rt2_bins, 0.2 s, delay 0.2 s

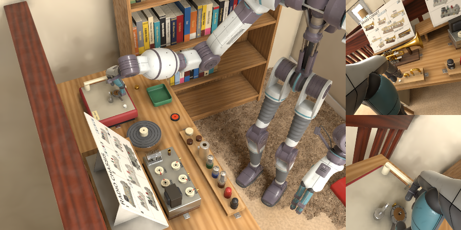R 591 -619 101, 0 -1 -100, -22 -98 1, 34, tips 24 21 138, 23 96 140, 9 54 93. L 556 356 213, 0 0 -100, -100 0 0, 119, tips 21 14 152, 30 -130 154, 6 -130 154. Base. Camera 1369 478 1404, -48 -45 -75, -68 73 0

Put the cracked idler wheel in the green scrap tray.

0 127 127 116 128 128 128 182 128 128 128 128 128 128 128 128 128 128 128 128 128 128 128 0 128 128 128 128 128 128 128 128 128 128 128 128
